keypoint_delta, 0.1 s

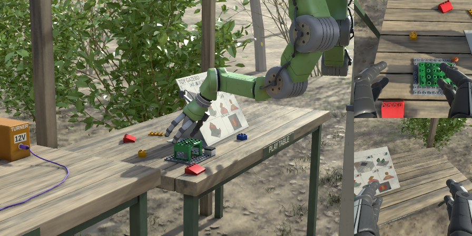R 536 246 2428, -51 58 63, 77 -1 64, 126, tips 18 -74 147, 18 74 147, -18 74 147, -18 -74 147. L 14 473 1932, -49 82 31, 54 0 84, 103, tips 18 59 147, 18 -60 147, -18 -59 147, -18 59 147. Base. Camera 585, 0 21 98, 100 0 0

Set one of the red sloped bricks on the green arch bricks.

R500500500500500499500500499i500500500m500500500r500500500 L513491469487499482511499515t500491500i500512500m500512500r500488500 B500500500
